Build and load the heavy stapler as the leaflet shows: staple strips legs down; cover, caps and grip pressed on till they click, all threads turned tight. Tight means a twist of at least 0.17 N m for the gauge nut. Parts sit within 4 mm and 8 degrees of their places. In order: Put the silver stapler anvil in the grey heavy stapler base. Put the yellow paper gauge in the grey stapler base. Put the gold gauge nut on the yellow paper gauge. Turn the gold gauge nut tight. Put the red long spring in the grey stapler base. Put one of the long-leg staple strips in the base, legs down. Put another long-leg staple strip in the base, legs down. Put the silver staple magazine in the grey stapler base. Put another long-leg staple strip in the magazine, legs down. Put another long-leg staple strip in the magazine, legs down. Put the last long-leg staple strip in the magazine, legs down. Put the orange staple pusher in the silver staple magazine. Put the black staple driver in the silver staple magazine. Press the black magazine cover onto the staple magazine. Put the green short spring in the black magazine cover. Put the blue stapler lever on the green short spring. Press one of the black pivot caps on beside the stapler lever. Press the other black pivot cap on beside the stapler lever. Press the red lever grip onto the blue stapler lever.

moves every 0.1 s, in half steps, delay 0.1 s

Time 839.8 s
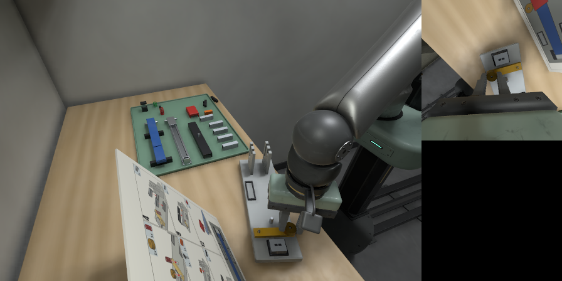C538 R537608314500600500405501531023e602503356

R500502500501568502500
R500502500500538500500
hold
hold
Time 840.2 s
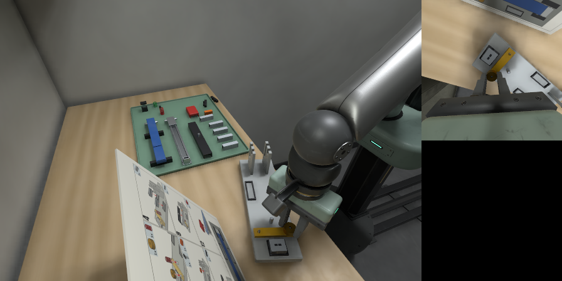C538 R537608314500600500432500574023e606505353

R500502500500500500511
hold
hold
R500500500
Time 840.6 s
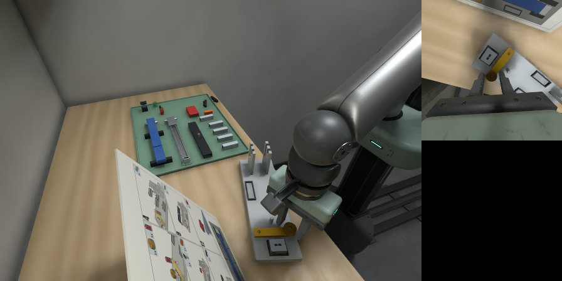C538 R537608314500600500433500574034e606505353

R500500500500494500500
R500500500500470500500
R500498500500442500500
R498498501500416500500
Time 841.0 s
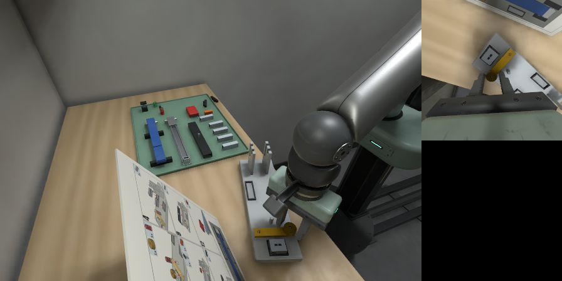C538 R537608314500600500422500563034e604504355

R500500500500396500500
R500500500500388500500
R500500500500386500500
R500500500500386500500
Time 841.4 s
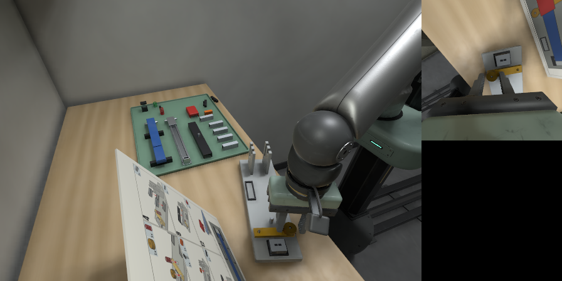C538 R537608315500600500400500500034e600502358

R500500500500386500500
R500500500500386500500
R500500500500388500500
R500500500499388498500
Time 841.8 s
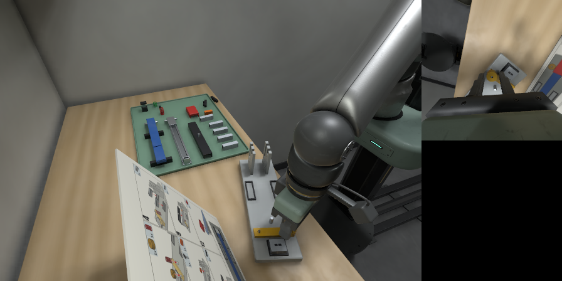C538 R537608314500600500436500423034e595501364

R500500500499386498500
R498500501500386500500
R500500500500388500500
R500500500500388500500
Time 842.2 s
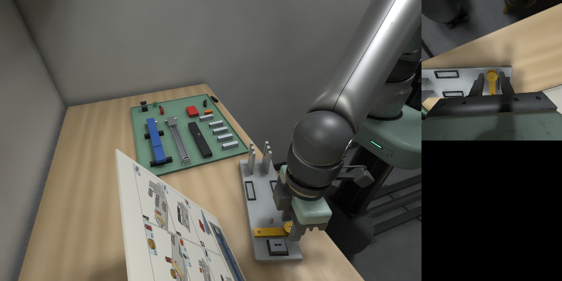C538 R537608315500600500517500401034e589500370

R500500500500386500500
R500500500500386500500
R500500500500386500500
R500500500500388500500
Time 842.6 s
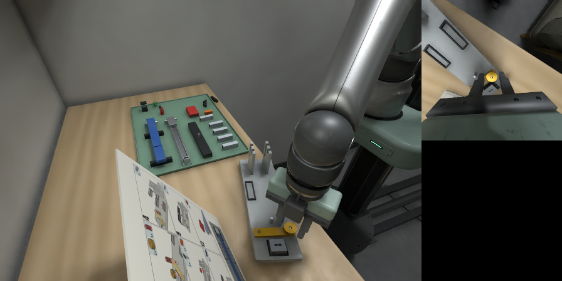C538 R537608314500600500586500449034e583501375

R500502500500388500500
R500500500500386500500e467512528
R500500500500386500500
R500500500500386500500
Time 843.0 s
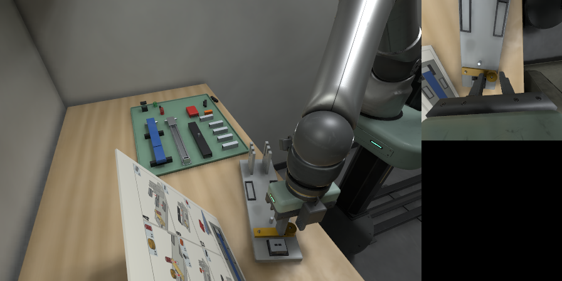C538 R537608314500600500595500533034e577502381

R500500500500386500500
R500500500500388500500
R500502500500388500500
R500500500500386500500
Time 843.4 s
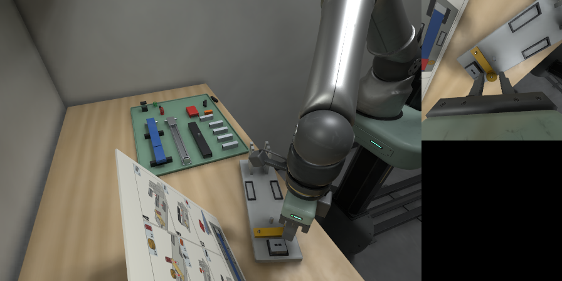C538 R537608314500600500526500597034e569507387

R501500502500386500500
R500500500500388500500
R500500500500390500500
R500500500500406500500
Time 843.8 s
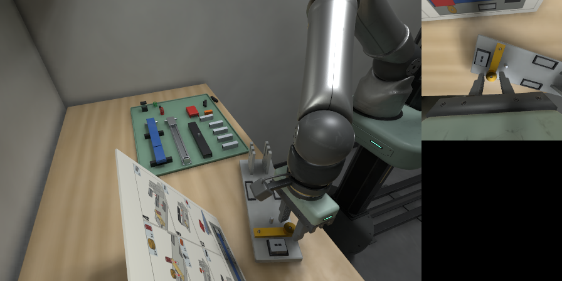C538 R537608314500600500453500588034e565510391

R500500500499428498466
R500500500500460500500
R498500501500486500500
hold
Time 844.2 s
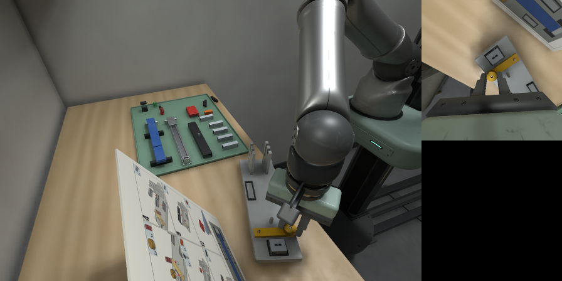C538 R537608314500600500414500551024e562513393

hold
hold
R500500500500530500500
R500500500500562500500
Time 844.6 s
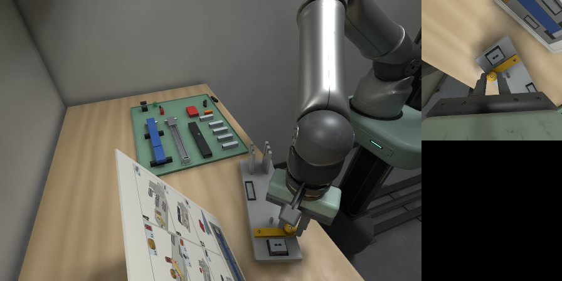C538 R537608314500600500414500552023e562513393

R500502500500588500500
R498502501500604500500
R498502501500612500500e520484482
R498502501500614500500
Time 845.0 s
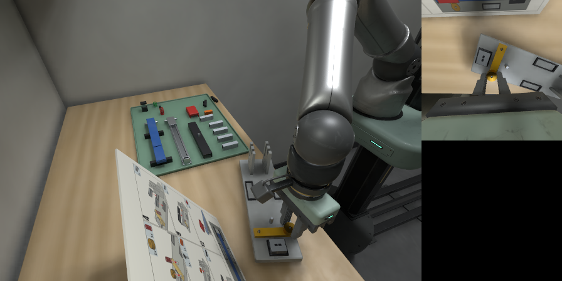C538 R537608314500600500468500595023e566509390

R498502501500614500500
R498502501500614500500
R498502501502614499500
R498502501502614499500
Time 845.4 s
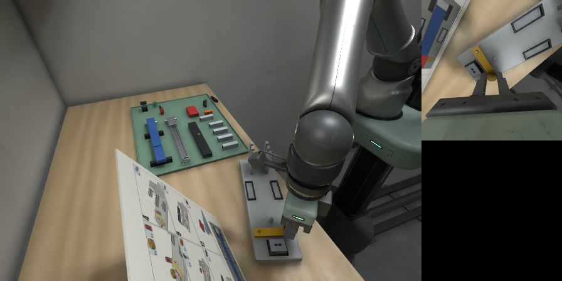C538 R537608314500600500552500586023e571505386

R499502503503614501500
R499502503503614501500
R499502503503614501500
R499502503502614499500
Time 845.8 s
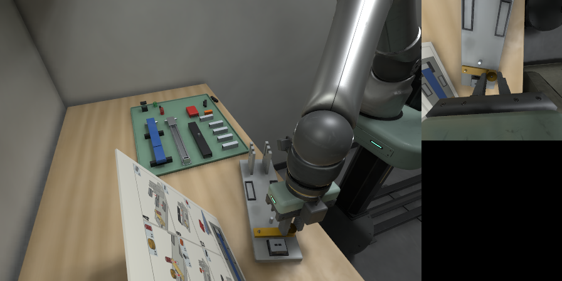C538 R537608314500600500600500505023e579502379

R499502503502614499500
R501502502502612499500
R501502502502612499500
R501502502500614500500
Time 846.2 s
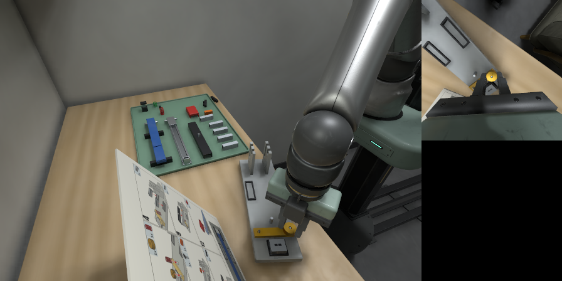C538 R537608314500600500576500435023e583501375

R501502502500614500500
R501502502502614499500
R501502502502614499500
R501502502502614499500
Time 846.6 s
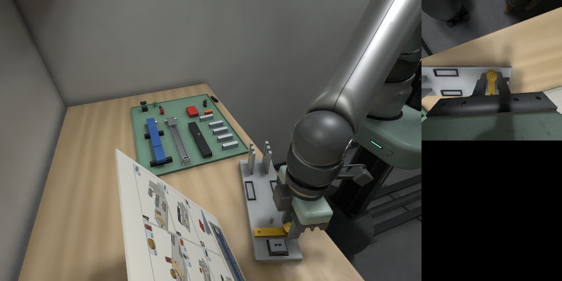C538 R537608314500600500499500400023e589500369

R501502502502614499500
R501502502503612501500
R501502502503612501500
R500502500500614500500
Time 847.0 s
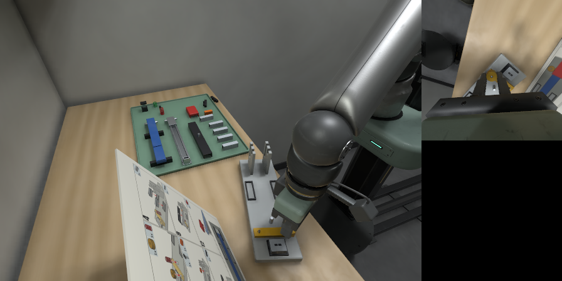C538 R537608314500600500423500436023e595501364

R500502500500614500500
R500502500502612499500
R500502500502612499500
R500502500500610500500
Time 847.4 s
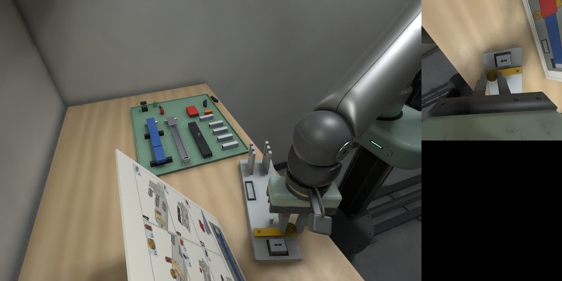C538 R537608314500600500401500517023e601502358

R500502500500594500500
R500502500500572500500
R500502500500540500500
R500500500502514499500
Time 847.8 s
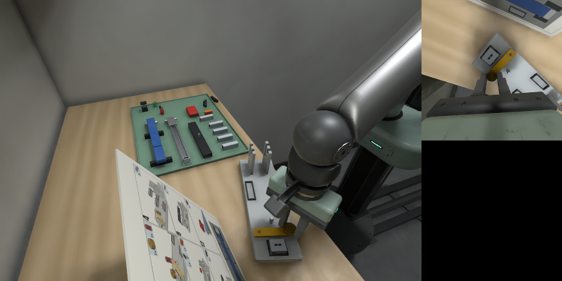C538 R537608314500600500431500573023e605505354

hold
hold
R498500501500500500511
hold
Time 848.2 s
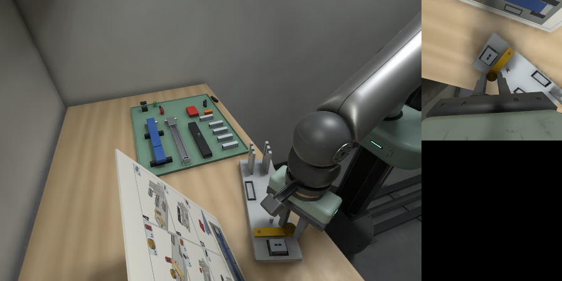C538 R537608314501600500433500574023e605505353

hold
R502500499
R502500499500494500500
R500500500500470500500
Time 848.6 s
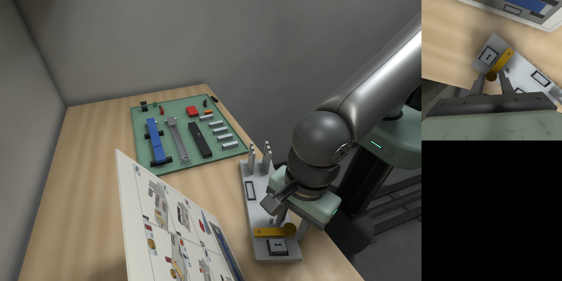C538 R537608315501600500433500574034e605505353

R500500500500442500500
R498500501498414501500
R500502500498394501500
R500500500500388500500
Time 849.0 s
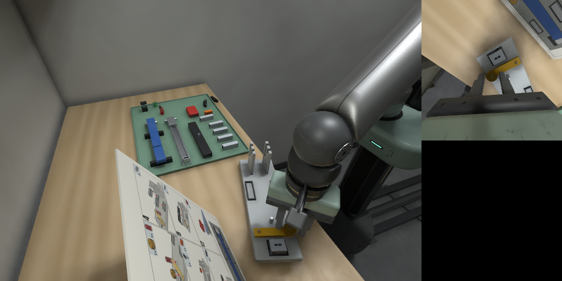C538 R537608315500600500405500531034e603504356

R500500500500386500500
R500500500500386500500
R500498500500386500500
R500498500500386500500
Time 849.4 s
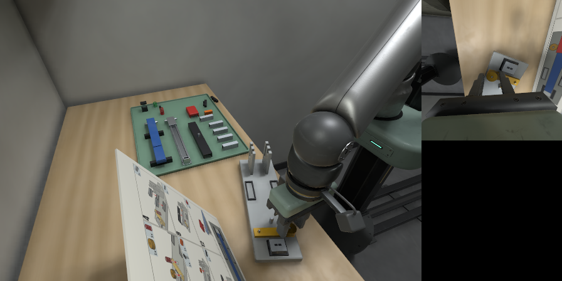C538 R537608314500600500421500438034e596501363

R498500501500386500500
R500502500500386500500
R500500500500388500500
R500500500500388500500
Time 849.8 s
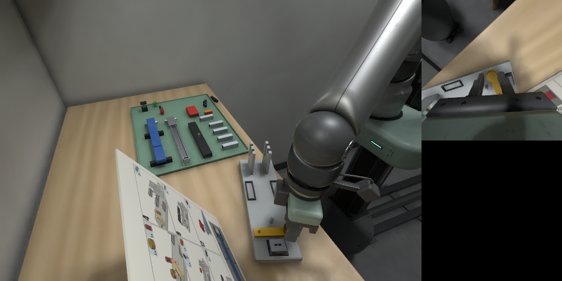C538 R537609314500600500485500401034e592500367

R500500500502386499500
R500500500502386499500
R500500500499388498500
R500500500499404498500
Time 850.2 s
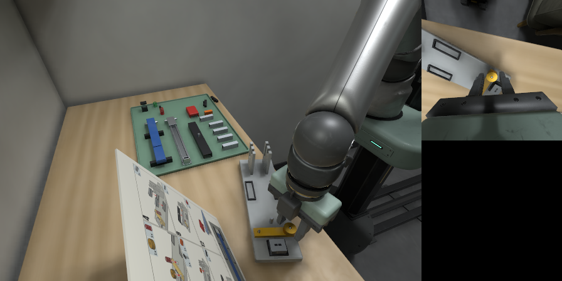C538 R537608314500600500566500425034e586500372

R500500500500428500466
R500500500500460500500
hold
R500500500500498500500
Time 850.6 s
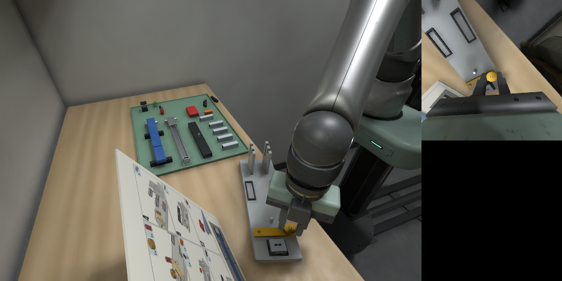C538 R537608314500600500592500461023e582501376

hold
hold
R500502500500524500500
R500502500500552500500
R500502500500572500500
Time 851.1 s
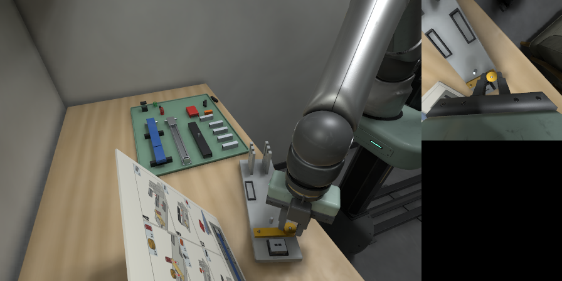C538 R537608314500600500589500455023e582501375

R501502502500584500500
R500502500500576500500
R500502500500562500500
R500502500500546500500
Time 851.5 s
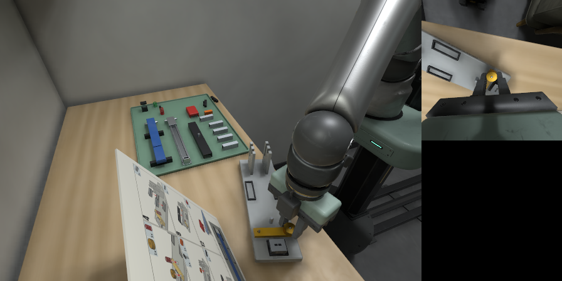C538 R537608314500600500546500411023e587500371

R500502500500536500500
R500502500500532500500
R500502500500532500500
R500502500500532500500
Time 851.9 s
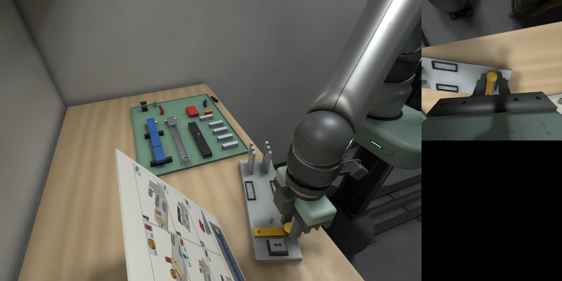C538 R537608314500600500522500402023e588500370

R500502500500530500500
R500502500500530500500
R500502500500532500500
R500502500500532500500
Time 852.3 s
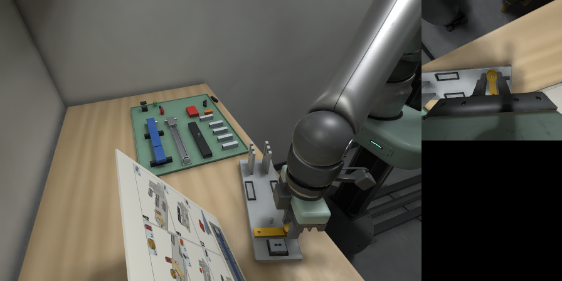C538 R537608314500600500498500400023e590500368

R500502500500530500500
R500502500500530500500
R500502500500532500500
R500502500500532500500
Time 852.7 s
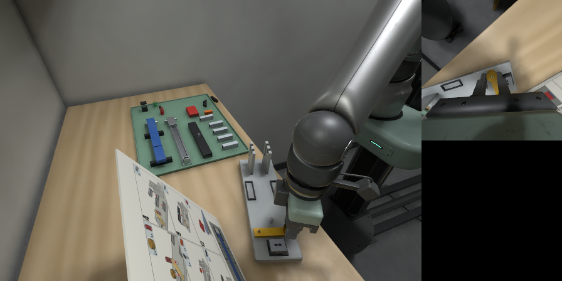C538 R537608314500600500474500403023e592500367

R500502500500532500500
R500502500502532499500
R500502500502530499500
R500500500500494500500
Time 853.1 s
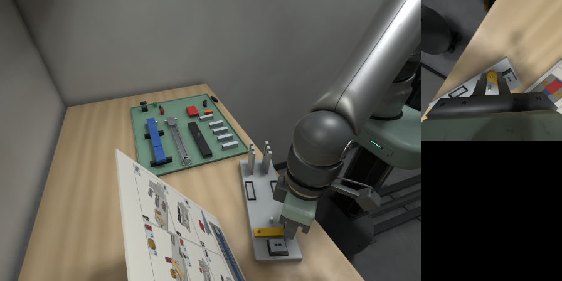C538 R537608314500600500449500414023e594501365

hold
hold
R500500500500498500500
hold
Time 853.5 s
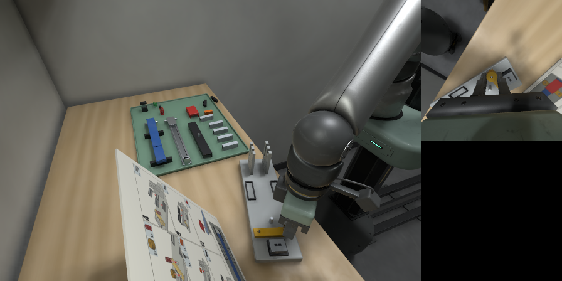C538 R537608314500600500453500412023e593500365

R500500500500500500500
R500500500500506500500
R500500500500514500500
R500500500500520500500
R500500500500520500500
R500500500500514500500
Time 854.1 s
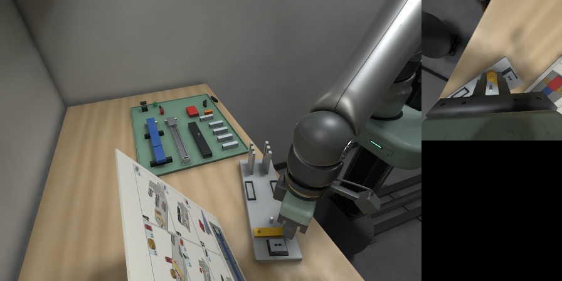C538 R537608314500600500447500415023e594500365

hold
hold
R500500500500514500500
R500500500500526500500
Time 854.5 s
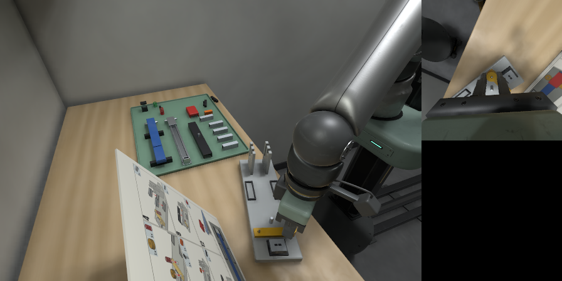C538 R537608314500600500443500418023e594500364

R498500501500532500500
R498500501500530500500
R500500500500520500500
hold
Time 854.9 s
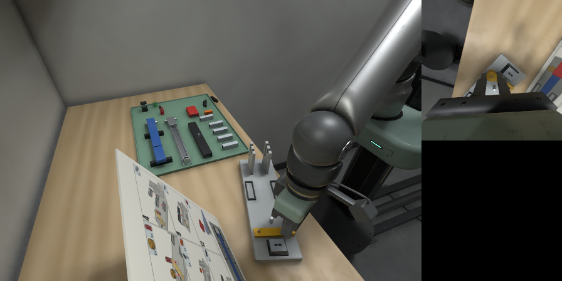C538 R537608314500600500429500430023e595501363

hold
R500500500500502500510
hold
hold
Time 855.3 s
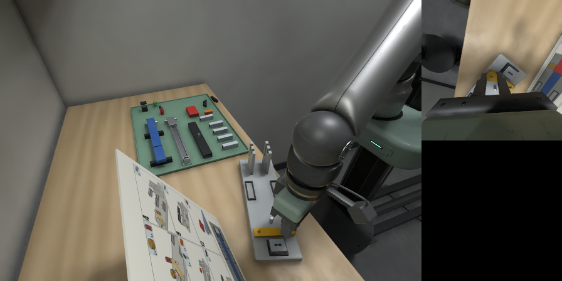C538 R537608314500600500427500432032e595501363

hold
hold
hold
R500490500
R498480504
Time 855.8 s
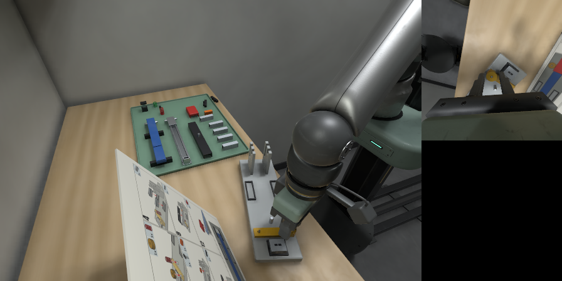C538 R537608314500600500426500432033e595501363

R483476526500498500500
R463478553501496502500
R445486577501492502500
R436496589501490502500
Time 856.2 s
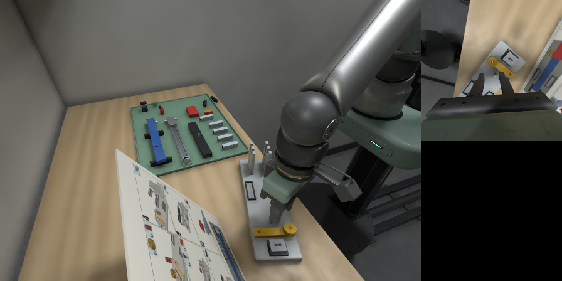C538 R530603325499600500429500430033e593497369

R431500597501492502500
R432500599503492501500
R434500598503490501500
R434500598501490502500
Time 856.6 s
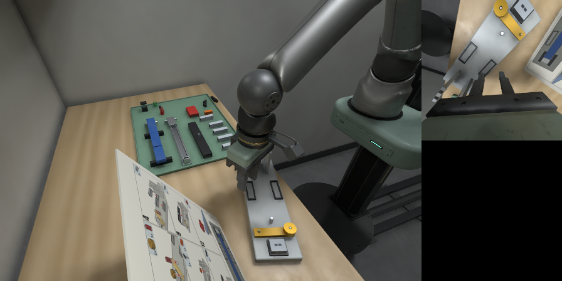C538 R516603344499600501433500426033e587496376

R432500599502492503500
R431502597504492502500
R431500597503490501500
R433500596501490502500
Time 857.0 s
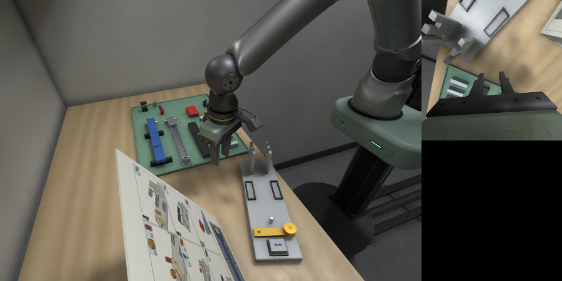C538 R501603365497600503438500421033e579498385

R432500599502492503500
R431500597502492503500
R434500598501492502500
R434500598501492502500
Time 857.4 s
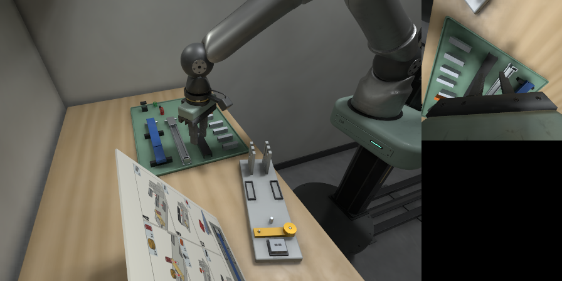C538 R486603387495600503444500417033e570502395

R431500597502490503500
R431500597502490503500
R431500597502492503500
R434500598501492502500
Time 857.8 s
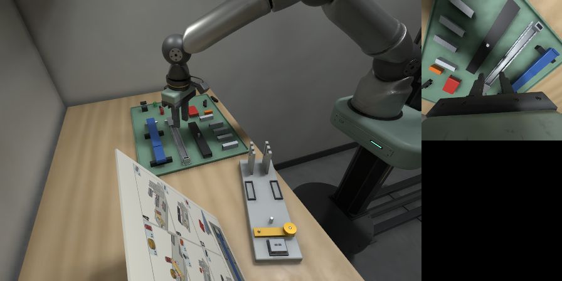C538 R471603409493600504450500413033e561510406

R434502598501492502500
R433502596502490503500
R438502588502492503500
R447504576499494503500
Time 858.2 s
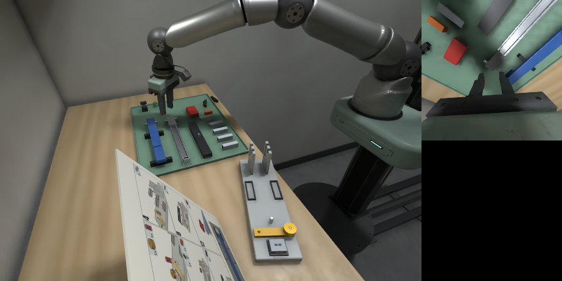C538 R455603432492600505456501410033e549529422

R461510552499496503500
R476512530501496502500
R488506511
hold
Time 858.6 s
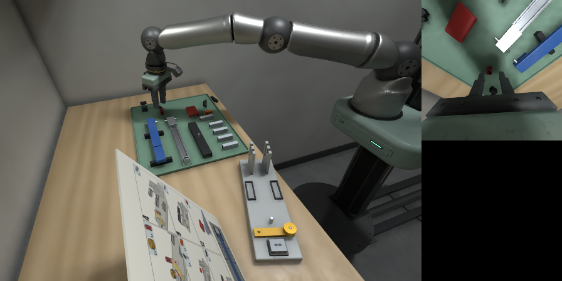C538 R450605440491600504459500409033e545543428

R500498500
hold
hold
R504516502500502500500
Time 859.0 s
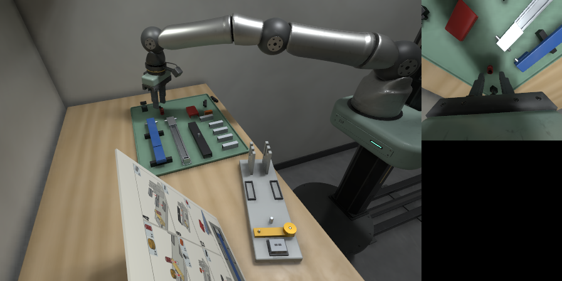C538 R450605440491599504459500409033e545544428

R506530503
R505530502501502502500
R503522501
R501512502
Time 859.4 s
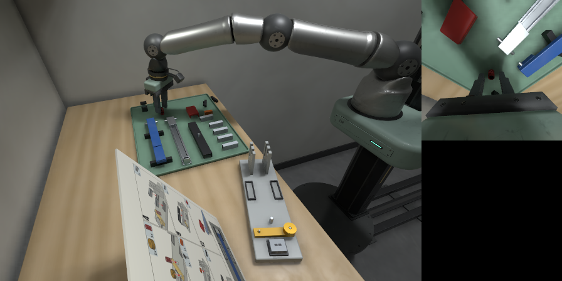C538 R451611441490599505458500409033e546542428

hold
R500500500
R500498500500500500478
hold
